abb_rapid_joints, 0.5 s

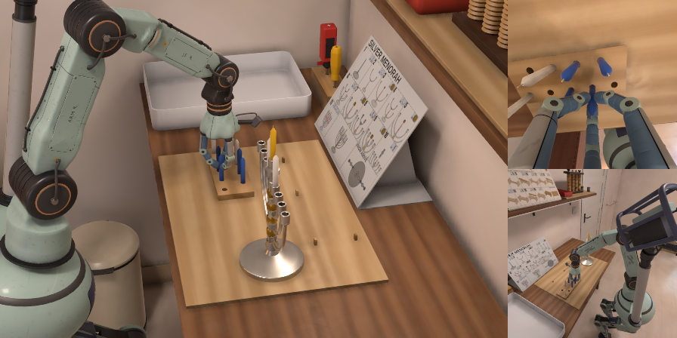R joints -19 7 111 -5 51 153, 389 132 75, 0 0 -100, -66 -75 0, 7, tips 0 -12 146, 10 5 146, -9 5 146. Torso joints 143. Base. Camera 27 -1601 1201, 21 81 -54, 97 -25 0
MoveAbsJ [-18.9,7.0,110.6,-4.7,51.5,152.8], vmax, fine, tool0;
g_MoveTo 6.6;
Set_thumb [0.0,-11.7,146.2];
Set_index [10.1,5.4,145.9];
Set_middle [-9.3,5.3,146.0];
Set_torso [142.7];
Set_base [0.0,0.0,0.0];

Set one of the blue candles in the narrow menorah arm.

MoveAbsJ [-19.0,5.2,109.1,-4.5,54.8,152.6], vmax, fine, tool0;
g_MoveTo 0.0;
Set_thumb [0.0,-1.8,141.5];
Set_index [-2.3,-1.4,138.5];
Set_middle [3.0,-1.3,138.6];
